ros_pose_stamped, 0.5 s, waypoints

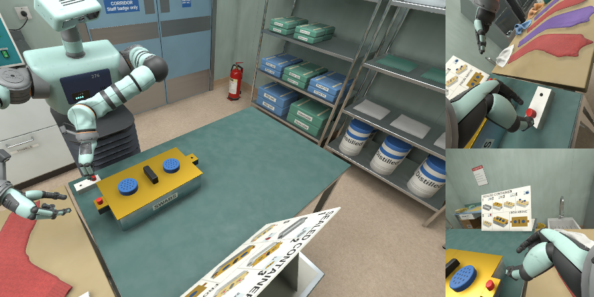R 662 -241 1002, 2 82 -58, 100 -6 -6, 20, tips 13 17 105, 13 62 105, 5 37 62. L 479 -145 898, 0 0 -100, -90 43 0, 18, tips 13 -18 105, 13 -60 106, 5 -37 63. Base. Camera 1175 -193 1517, -55 52 -65, 65 76 6
right_pose: {position: {x: 0.6621, y: -0.2405, z: 1.0023}, orientation: {x: -0.655, y: -0.601, z: -0.316, w: 0.332}}
right_gripper: {position: 0.0198}
right_thumb: {thumb_x: 0.0128, thumb_y: 0.0167, thumb_z: 0.1049}
right_index: {index_x: 0.0125, index_y: 0.0616, index_z: 0.1055}
right_middle: {middle_x: 0.0052, middle_y: 0.0365, middle_z: 0.0618}
left_pose: {position: {x: 0.4789, y: -0.1448, z: 0.8984}, orientation: {x: 0.535, y: -0.845, z: 0.000, w: 0.001}}
left_gripper: {position: 0.0175}
left_thumb: {thumb_x: 0.0129, thumb_y: -0.0183, thumb_z: 0.1046}
left_index: {index_x: 0.0130, index_y: -0.0602, index_z: 0.1056}
left_middle: {middle_x: 0.0054, middle_y: -0.0366, middle_z: 0.0626}
base: {forward: 0.0000, left: 0.0000, turn_left: 0.000}

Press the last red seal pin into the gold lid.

right_pose: {position: {x: 0.6621, y: -0.2406, z: 1.0023}, orientation: {x: -0.655, y: -0.601, z: -0.316, w: 0.332}}
right_gripper: {position: 0.0202}
right_thumb: {thumb_x: 0.0132, thumb_y: 0.0165, thumb_z: 0.1044}
right_index: {index_x: 0.0128, index_y: 0.0614, index_z: 0.1056}
right_middle: {middle_x: 0.0052, middle_y: 0.0365, middle_z: 0.0613}
left_pose: {position: {x: 0.4789, y: -0.1448, z: 0.8807}, orientation: {x: 0.535, y: -0.845, z: 0.000, w: 0.001}}
left_gripper: {position: 0.0174}
left_thumb: {thumb_x: 0.0128, thumb_y: -0.0185, thumb_z: 0.1046}
left_index: {index_x: 0.0121, index_y: -0.0604, index_z: 0.1055}
left_middle: {middle_x: 0.0054, middle_y: -0.0366, middle_z: 0.0628}
base: {forward: 0.0000, left: 0.0001, turn_left: 0.000}
